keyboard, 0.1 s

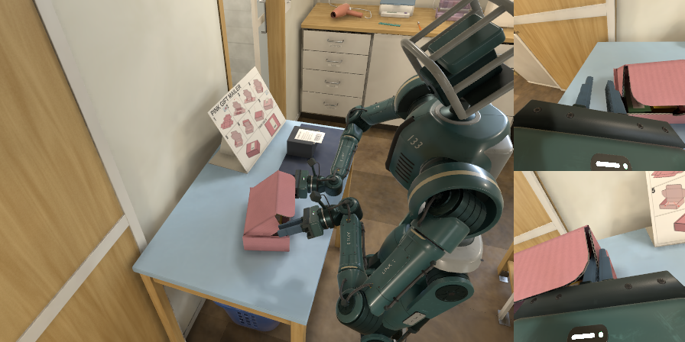R 6 909 991, -98 4 17, 17 11 98, 2. L 24 874 741, -94 34 -1, 12 35 93, 24. Base. Camera 1019, -4 65 76, 100 6 0

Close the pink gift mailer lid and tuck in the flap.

R> x2 L> a6 r9 w1 k6 e3 l4
